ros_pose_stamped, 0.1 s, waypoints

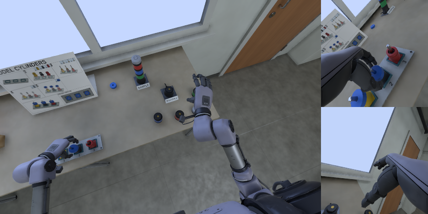R 457 -265 1124, 72 -12 -68, 57 -46 68, 96, tips 15 -12 123, 26 105 124, 5 106 125, -16 106 122, -40 102 103. L 430 412 913, -1 0 -100, -90 43 1, 53, tips 15 -12 124, 24 -80 125, 5 -80 125, -11 -40 63, -27 -37 57. Base. Camera 213 -19 1685, 34 -12 -93, -34 -94 0
right_pose: {position: {x: 0.4568, y: -0.2653, z: 1.1244}, orientation: {x: 0.796, y: 0.456, z: 0.307, w: 0.253}}
right_gripper: {position: 0.0960}
right_thumb: {thumb_x: 0.0150, thumb_y: -0.0121, thumb_z: 0.1231}
right_index: {index_x: 0.0259, index_y: 0.1054, index_z: 0.1244}
right_middle: {middle_x: 0.0050, middle_y: 0.1063, middle_z: 0.1253}
right_ring: {ring_x: -0.0161, ring_y: 0.1062, ring_z: 0.1217}
right_little: {little_x: -0.0397, little_y: 0.1020, little_z: 0.1032}
left_pose: {position: {x: 0.4301, y: 0.4123, z: 0.9126}, orientation: {x: 0.533, y: -0.846, z: -0.006, w: 0.005}}
left_gripper: {position: 0.0533}
left_thumb: {thumb_x: 0.0154, thumb_y: -0.0121, thumb_z: 0.1240}
left_index: {index_x: 0.0235, index_y: -0.0805, index_z: 0.1251}
left_middle: {middle_x: 0.0050, middle_y: -0.0804, middle_z: 0.1251}
left_ring: {ring_x: -0.0114, ring_y: -0.0401, ring_z: 0.0634}
left_little: {little_x: -0.0270, little_y: -0.0373, little_z: 0.0570}
base: {forward: 0.0000, left: 0.0000, turn_left: 0.000}

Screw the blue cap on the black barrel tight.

right_pose: {position: {x: 0.4568, y: -0.2656, z: 1.1247}, orientation: {x: 0.796, y: 0.455, z: 0.307, w: 0.254}}
left_pose: {position: {x: 0.4297, y: 0.4118, z: 0.9116}, orientation: {x: 0.645, y: -0.764, z: -0.003, w: 0.002}}
left_gripper: {position: 0.0531}
left_thumb: {thumb_x: 0.0158, thumb_y: -0.0119, thumb_z: 0.1239}
left_index: {index_x: 0.0239, index_y: -0.0812, index_z: 0.1251}
left_middle: {middle_x: 0.0050, middle_y: -0.0801, middle_z: 0.1251}
left_ring: {ring_x: -0.0117, ring_y: -0.0400, ring_z: 0.0638}
left_little: {little_x: -0.0274, little_y: -0.0373, little_z: 0.0584}
base: {forward: -0.0001, left: -0.0006, turn_left: 0.000}
